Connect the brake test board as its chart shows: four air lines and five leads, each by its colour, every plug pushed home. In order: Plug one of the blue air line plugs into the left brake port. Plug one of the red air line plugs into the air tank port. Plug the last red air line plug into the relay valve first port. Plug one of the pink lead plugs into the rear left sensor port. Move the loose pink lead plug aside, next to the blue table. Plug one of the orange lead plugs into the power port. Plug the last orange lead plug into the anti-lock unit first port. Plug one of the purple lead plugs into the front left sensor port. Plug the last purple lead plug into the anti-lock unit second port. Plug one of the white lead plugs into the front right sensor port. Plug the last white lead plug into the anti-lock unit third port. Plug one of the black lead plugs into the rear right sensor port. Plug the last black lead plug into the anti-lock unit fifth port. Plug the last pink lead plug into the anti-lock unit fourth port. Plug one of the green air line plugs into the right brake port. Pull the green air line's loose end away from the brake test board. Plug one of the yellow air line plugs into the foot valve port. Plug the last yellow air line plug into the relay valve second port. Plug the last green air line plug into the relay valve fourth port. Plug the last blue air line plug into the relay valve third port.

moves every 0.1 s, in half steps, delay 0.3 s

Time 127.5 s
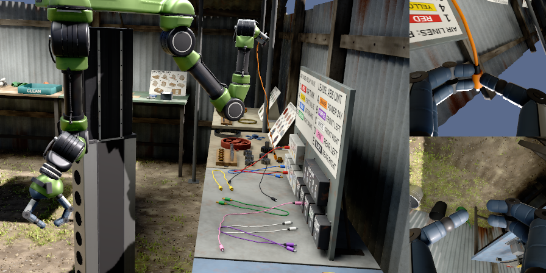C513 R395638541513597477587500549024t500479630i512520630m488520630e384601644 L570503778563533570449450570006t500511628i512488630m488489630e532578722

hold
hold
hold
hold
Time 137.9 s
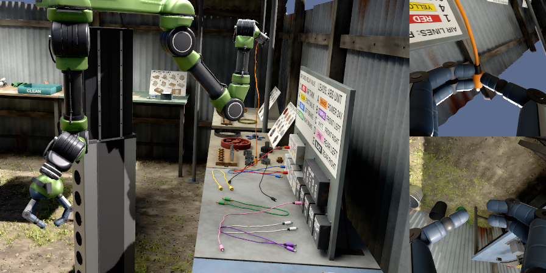C513 R395638541513597477587500549024t500479630i512520630m488520630e384601644 L570503778563533570449450570006t500512629i512488630m488489630e532578722

hold
hold
hold
hold
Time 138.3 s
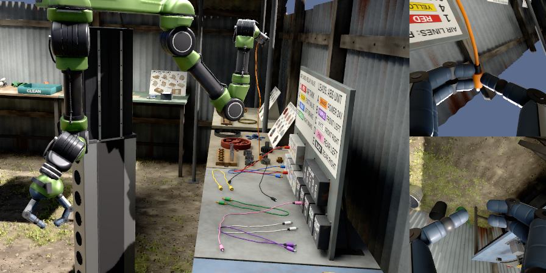C513 R395638541513597477587500549024t500479630i512520630m488520630e384601644 L570503778563533570449450570006t500512629i512488630m488489630e532578722

hold
hold
hold
hold
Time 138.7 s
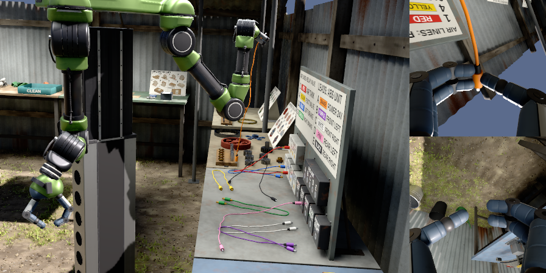C513 R395638541513597477587500549024t500479630i512520630m488520630e384601644 L570503778563533570449450570006t500512629i512488630m488489630e532578722

hold
hold
hold
hold
